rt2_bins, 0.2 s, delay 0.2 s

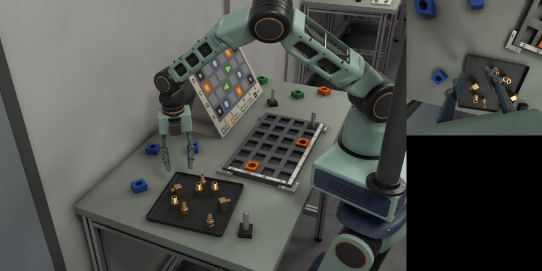R 486 271 87, -1 -2 -100, -65 -76 2, 54. Base. Camera -341 1027 871, 59 -62 -53, -74 -67 -4

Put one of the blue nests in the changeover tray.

0 149 156 120 129 128 153 154 128 128 128
